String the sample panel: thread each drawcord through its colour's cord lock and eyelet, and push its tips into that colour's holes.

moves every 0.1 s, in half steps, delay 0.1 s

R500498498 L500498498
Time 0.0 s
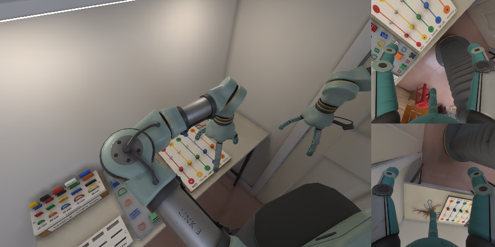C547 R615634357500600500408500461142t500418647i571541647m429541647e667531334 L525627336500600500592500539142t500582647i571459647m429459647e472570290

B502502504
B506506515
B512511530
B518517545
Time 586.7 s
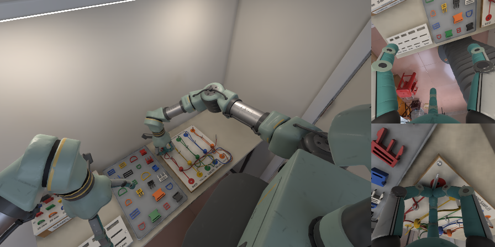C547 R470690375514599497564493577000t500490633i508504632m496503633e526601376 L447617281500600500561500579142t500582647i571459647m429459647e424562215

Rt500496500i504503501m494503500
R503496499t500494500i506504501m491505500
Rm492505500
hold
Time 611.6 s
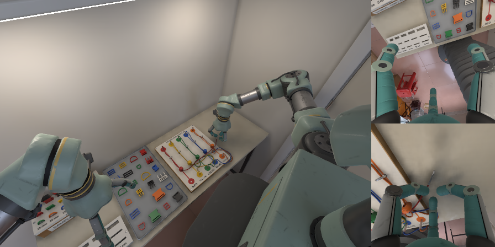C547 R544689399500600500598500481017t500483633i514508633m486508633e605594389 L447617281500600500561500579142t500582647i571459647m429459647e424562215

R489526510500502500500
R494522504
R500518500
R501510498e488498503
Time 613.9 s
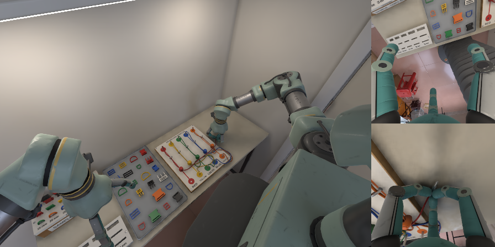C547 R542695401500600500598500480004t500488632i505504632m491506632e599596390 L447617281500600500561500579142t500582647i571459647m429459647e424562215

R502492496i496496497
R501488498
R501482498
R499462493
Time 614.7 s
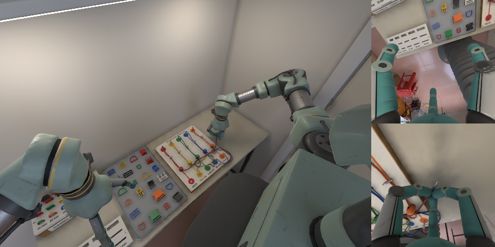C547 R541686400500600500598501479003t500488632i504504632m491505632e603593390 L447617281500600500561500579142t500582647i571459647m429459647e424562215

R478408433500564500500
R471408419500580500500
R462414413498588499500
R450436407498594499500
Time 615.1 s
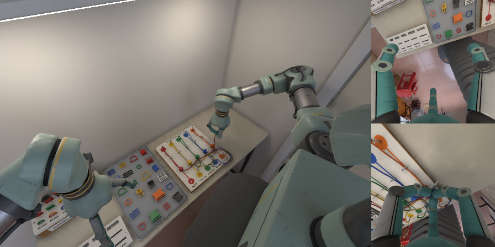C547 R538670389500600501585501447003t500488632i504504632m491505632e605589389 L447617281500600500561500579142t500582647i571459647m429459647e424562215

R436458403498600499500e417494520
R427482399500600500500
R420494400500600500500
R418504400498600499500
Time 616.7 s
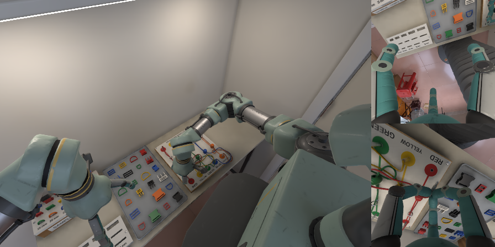C547 R495683336501600500419501441003t500488632i504504632m491505632e546616383 L446617281500600500561500579142t500582647i571459647m429459647e424562215

R523530478500504500500
R525520478
R523514482
R516508490
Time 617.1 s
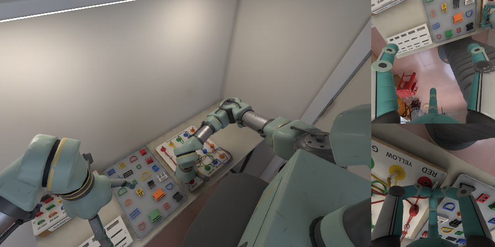C547 R498690332500600500417500444003t500488632i504504632m491505632e547622381 L447617281500600500561500579142t500582647i571459647m429459647e424562215

R509502495
hold
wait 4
R504498502
hold
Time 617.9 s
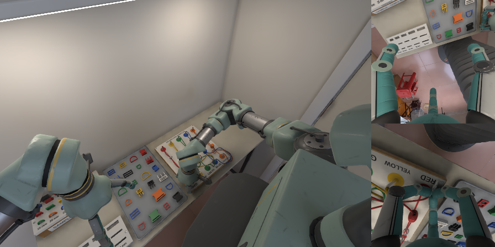C547 R500691330501600500417500444003t500488632i504504632m491505632e548623380 L447617281500600500561500579142t500582647i571459647m429459647e424562215

hold
hold
Rt500502499i497497497m502499498
Rt500501500i499499499m501500500
Rt500499500i501500500m499500500
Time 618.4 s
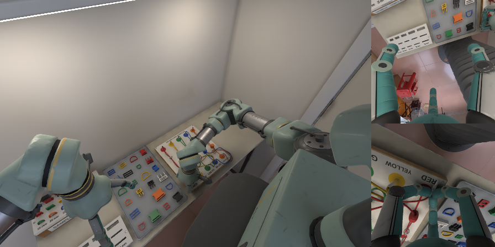C547 R500691330501600500417500444003t500488632i504504632m491505632e548623381 L447617281500600500561500579142t500582647i571459647m429459647e424562215

Rt500498500i502501500m498501500
Rt500496500i503502500m497502500
Rt500496500i504502500m497502500
Rt500498500i507504500
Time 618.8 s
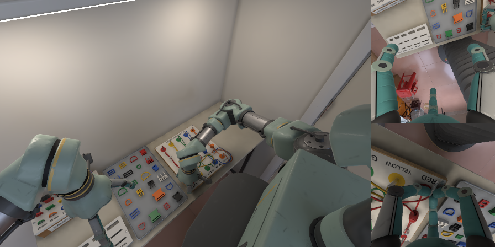C547 R500691330501600500417500444007t500486632i506505632m489506632e548623381 L447617281500600500561500579142t500582647i571459647m429459647e424562215

Ri506503500m498501500
Rt500501500i505502500
Ri503500500
R501496498
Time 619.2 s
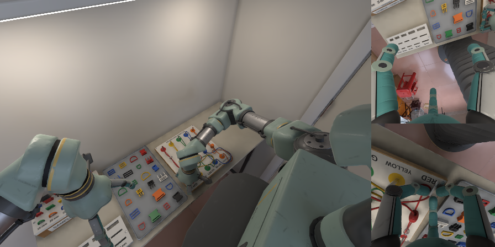C547 R500691330501600500417500444015t500484632i512508632m487508632e548623381 L447617281500600500561500579142t500582647i571459647m429459647e424562215

R501494498
R500494500
R498496505500504500500
R494498513500510500500
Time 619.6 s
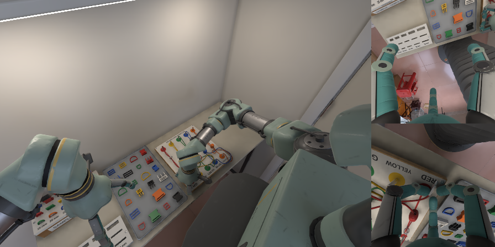C547 R500690330501600500417500444016t500484632i514508632m487508632e548623381 L447617281500600500561500579142t500582647i571459647m429459647e424562215

R492498518500514500500
R490498517500512500500
R492496512499508502500
hold
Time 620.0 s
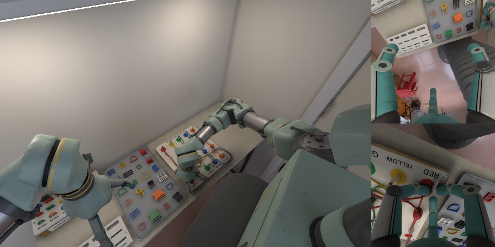C547 R498690334501600500413501450016t500484632i514508632m487508632e549623381 L447617281500600500561500579142t500582647i571459647m429459647e424562215

hold
hold
hold
R503500499498500495500
R500502500495500491500
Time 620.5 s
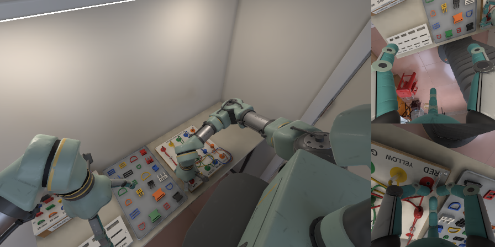C547 R498690334500600499413500451016t500484632i514508632m487508632e549623381 L447617281500600500561500579142t500582647i571459647m429459647e424562215

R500502500495500491500
R500502500
hold
Rm499500501
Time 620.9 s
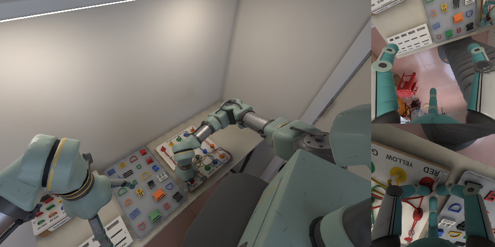C547 R498691334505600497413503451016t500484632i514508632m487508632e548623381 L447617281500600500561500579142t500582647i571459647m429459647e424562215

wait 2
Rt500505500i496498500m503498501
hold
Rt500505500i496498500m504498501
Rt500505500i496497500m504498501
Rt500504500i496497500m504498500
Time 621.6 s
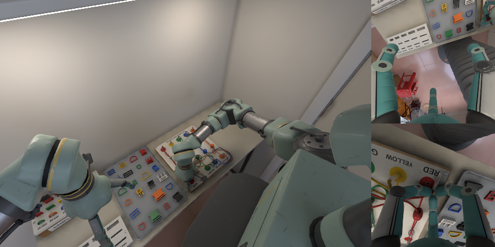C547 R498691334505600497413503451008t500489632i510506632m490506632e548623381 L447617281500600500561500579142t500582647i571459647m429459647e424562215

Rt500505500i496497500m504498500
Rt500505500i496497500m504498500
Rt500505500i495497500m504497500
Rt500500499i495496499m500499499
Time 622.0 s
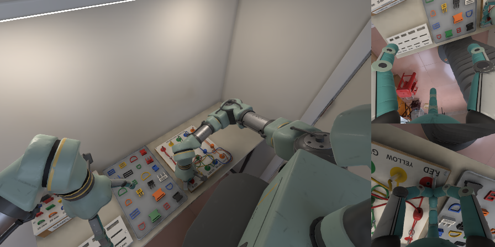C547 R498691334505600497413503451002t500492634i508505634m492505633e548623381 L447617281500600500561500579142t500582647i571459647m429459647e424562215

Rt500503498i498498498m502498498
Rt500505496i495496495m505497496
Rt500507496i493496495m507496496
hold
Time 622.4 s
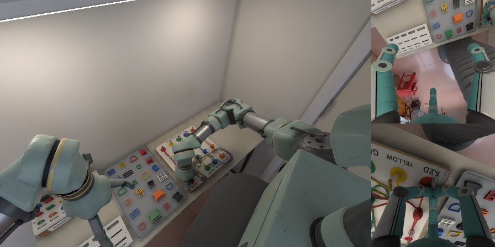C547 R498691334505600497413503451001t500492634i507504634m492505633e548623381 L447617281500600500561500579142t500582647i571459647m429459647e424562215

hold
R502500501
R502498501
R502494501
R500490500
R501478498i494496495m506496496
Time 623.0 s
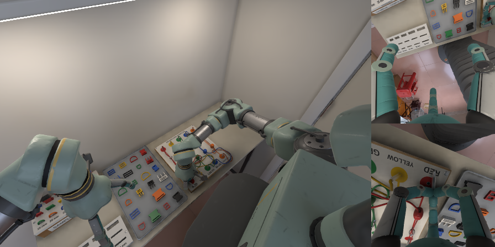C547 R498690334505600497413503451000t500492634i507505634m493505634e548622381 L446617281500600500561500579142t500582647i571459647m429459647e424562215

R501462498t500505497i495497496m505497497
R504452500500498500500
R509450504500496500500
R516458507499492497500
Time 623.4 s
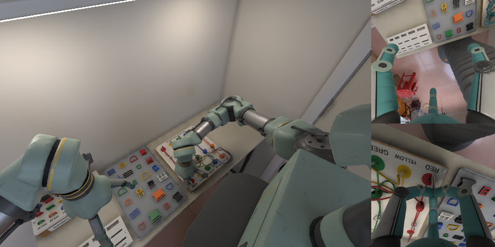C547 R498684334505600497413503451000t500493634i507505634m492505634e548620382 L447617281500600500561500579142t500582647i571459647m429459647e424562215

R525468509499486497500
R523480508499486497500
R515490505
hold
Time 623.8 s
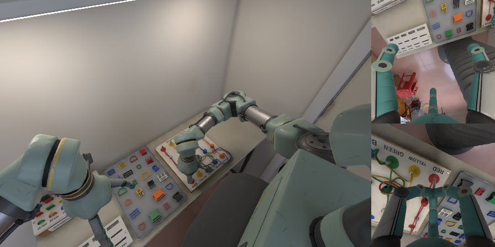C547 R502679336506600497417503445000t500493634i507505634m492505634e550615384 L447617281500600500561500579142t500582647i571459647m429459647e424562215

hold
hold
hold
hold
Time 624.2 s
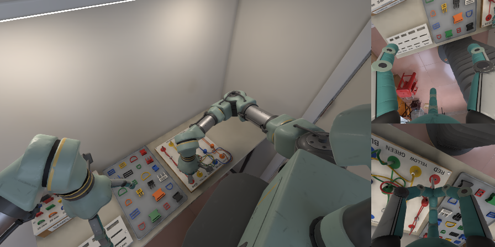C547 R502679336506600497417504444000t500493634i507505634m492505634e550615385 L447617281500600500561500579142t500582647i571459647m429459647e424562215

hold
Ri495496496m505497496
hold
hold
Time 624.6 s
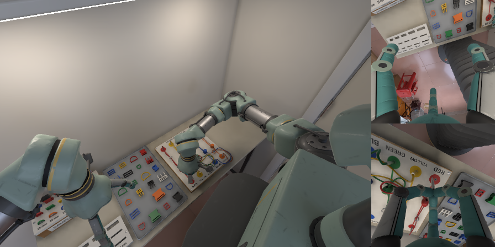C547 R502679336506600497417504444000t500493634i507505634m492505634e550615385 L447617281500600500561500579142t500582647i571459647m429459647e424562215

R496502498t500505496
R491508496
R488512492
R488512492
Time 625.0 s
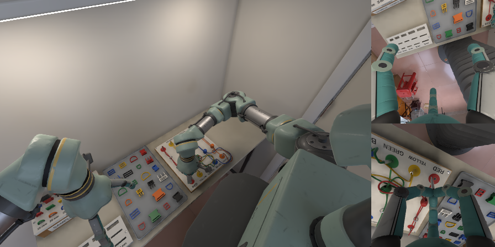C547 R501680336506600497417503444000t500493634i507505634m492505634e550615384 L447617281500600500561500579142t500582647i571459647m429459647e424562215

R494508495m506496496
hold
Ri494496495
Rt500506496
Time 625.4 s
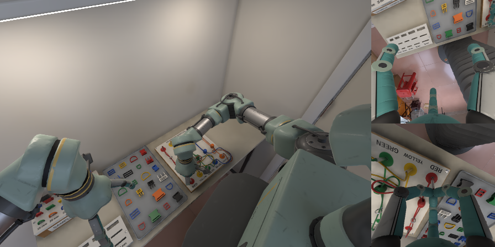C547 R499682335506600497417504444000t500493634i507505634m492505634e548616383 L447617281500600500561500579142t500582647i571459647m429459647e424562215

hold
hold
hold
Rm506496495
hold
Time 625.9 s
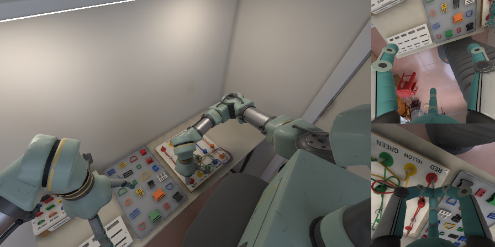C547 R499682335506600497417504444000t500493634i507505634m492505634e548616383 L447617281500600500561500579142t500582647i571459647m429459647e424562215

Ri494495495
hold
hold
R503498499
R505498498
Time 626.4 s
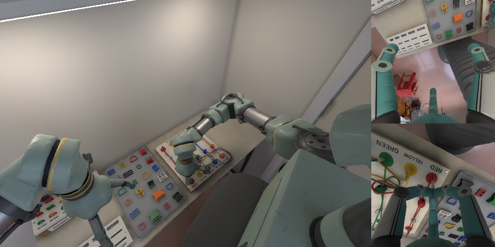C547 R499682335506600497417504444000t500493634i507505634m492505634e548616383 L447617281500600500561500579142t500582647i571459647m429459647e424562215

hold
hold
R501500498
hold
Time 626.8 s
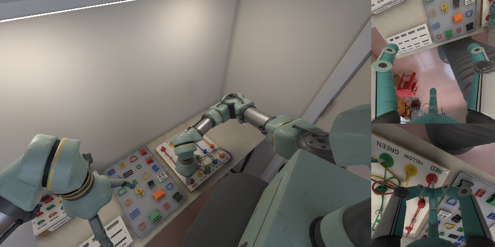C547 R500682335506600497417504444000t500493634i507505634m492505634e548617383 L447617281500600500561500579142t500582647i571459647m429459647e424562215

R501502498
hold
hold
R503500499
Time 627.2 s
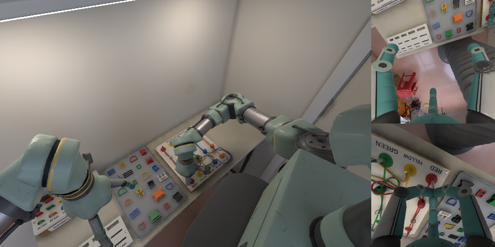C547 R500682335506600497417504444000t500493634i507505634m492505634e548617383 L447617281500600500561500579142t500582647i571459647m429459647e424562215

hold
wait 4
R504498500
R507498499501500503500
R510498498502500505500
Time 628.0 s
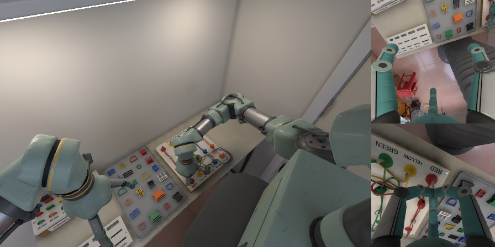C547 R500682335506600497417504444000t500493634i507505634m493505634e548617383 L447617281500600500561500579142t500582647i571459647m429459647e424562215

R511500496504500506500
R511500496502500505500
R511502496502500505500
R510502498502500505500
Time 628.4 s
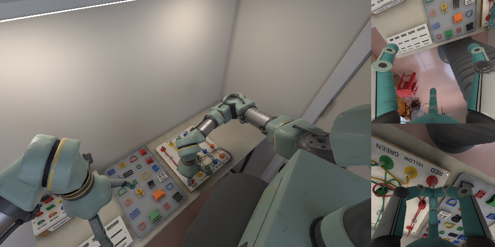C547 R501682334503600498417502444000t500493634i507505634m492505634e550617384 L447617281500600500561500579142t500582647i571459647m429459647e424562215

R510504498502500505500
R505508498
R505510498
R503512499
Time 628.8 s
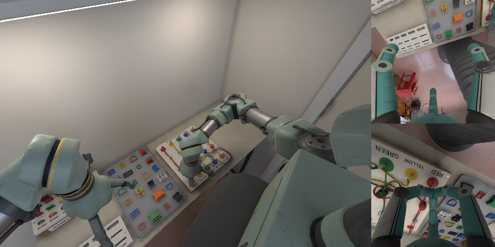C547 R502683334500600499417500444000t500493634i507505634m492505633e552618384 L447617281500600500561500579142t500582647i571459647m429459647e424562215

R503514499
R503514499
R503514499
R503510499
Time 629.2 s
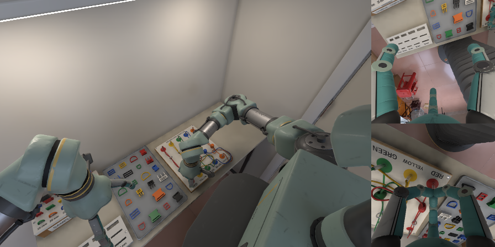C547 R502684334500600499417500444000t500493634i507505634m492505633e552619384 L447617281500600500561500579142t500582647i571459647m429459647e424562215

hold
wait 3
R503504499e494494499
R503498499e494494499
R503494499
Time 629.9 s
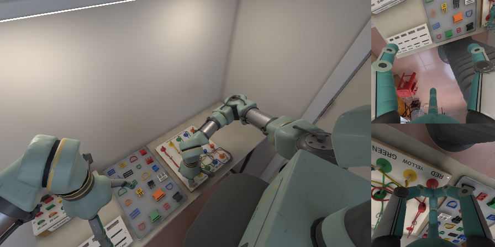C547 R502684334500600499417500444000t500493633i507505633m492505633e552619384 L447617281500600500561500579142t500582647i571459647m429459647e424562215

R503492499
hold
hold
hold
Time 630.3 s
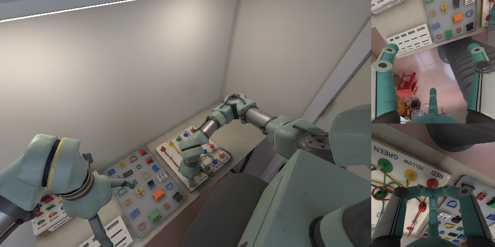C547 R503684334500600499417500444000t500493634i507505634m492505633e552618384 L447617281500600500561500579142t500582647i571459647m429459647e424562215

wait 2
R500494500t500503497i496497496m504497497
R501490498t500492499i507503499m494503499
R501488498t500478501i518509500m483509500
R503488499t500477501i522512501m479512501
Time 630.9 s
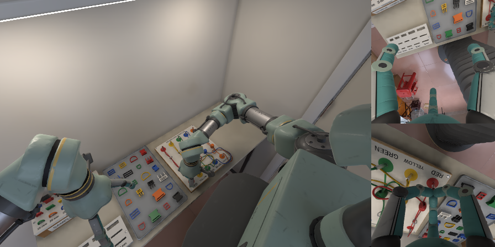C547 R502683334500600499417500444005t500489633i509505633m491506632e552617384 L447617281500600500561500579142t500582647i571459647m429459647e424562215

R503490499t500482500
R502484501i509505500
R504462502m497502500
R512440508502498501500
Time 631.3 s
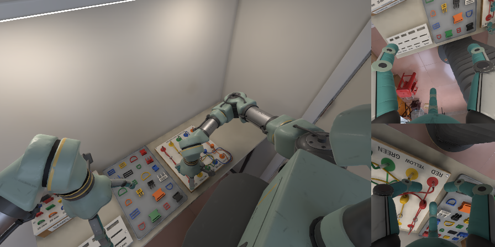C547 R503681334500600499417500444049t500467634i528516634m472516634e551616384 L447617281500600500561500579142t500582647i571459647m429459647e424562215

R536430527502494501500
R561432549500490500500
R582440566500488500500
R589444571500488500500
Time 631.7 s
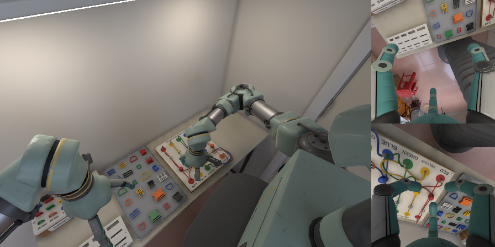C547 R509669340500600500419500441050t500467634i529516634m472517634e557609388 L446617281500600500561500579142t500582647i571459647m429459647e424562215

R587446570501488498500
R582450566501488498500
R567458552501490498500
R547470537500492500500e571464499
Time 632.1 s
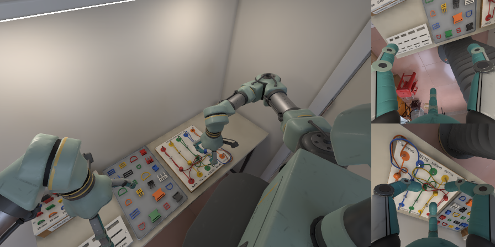C547 R525660353500600500424500435050t500467634i529516634m472517634e580599393 L447617281500600500561500579142t500582647i571459647m429459647e424562215

R524482520e536478499
hold
hold
R501498498
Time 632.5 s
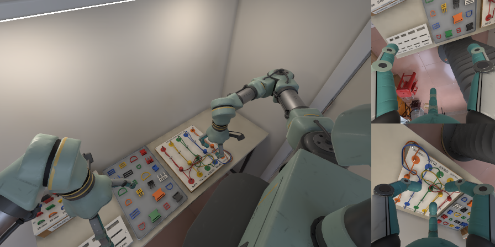C547 R529657357500600500426500433050t500467634i529516634m472517634e590594392 L447617281500600500561500579142t500582647i571459647m429459647e424562215

hold
hold
hold
hold
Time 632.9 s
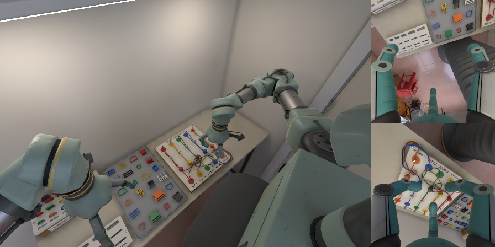C547 R529657357500600500426500433050t500467634i529516634m472517634e590595392 L447617281500600500561500579142t500582647i571459647m429459647e424562215

hold
hold
hold
hold
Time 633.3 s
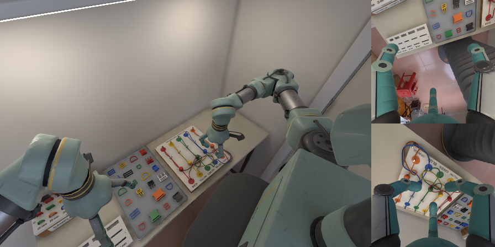C547 R529657357500600500426500433050t500467634i529516634m472517634e590595392 L447617281500600500561500579142t500582647i571459647m429459647e424562215

done
